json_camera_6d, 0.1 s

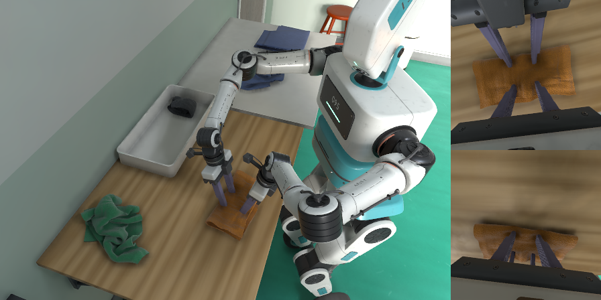R 8 163 1240, 23 78 58, 44 -62 65, 55. L 76 188 1218, -30 57 76, 44 -62 64, 50. Base. Camera 1788, 3 -71 -70
{"right": {"position": [0.008, 0.163, 1.240], "rotation": [-0.866, -0.107, 0.489, 0.443, -0.620, 0.648], "gripper": 0.055}, "left": {"position": [0.076, 0.188, 1.218], "rotation": [-0.845, -0.530, 0.071, 0.445, -0.623, 0.643], "gripper": 0.050}, "base": [0.000, 0.000, 0.000]}

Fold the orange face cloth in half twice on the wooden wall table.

{"right": {"position": [0.007, 0.168, 1.246], "rotation": [-0.866, -0.107, 0.489, 0.443, -0.620, 0.648], "gripper": 0.045}, "left": {"position": [0.077, 0.195, 1.224], "rotation": [-0.848, -0.524, 0.080, 0.445, -0.621, 0.646], "gripper": 0.042}, "base": [0.000, 0.000, 0.000]}
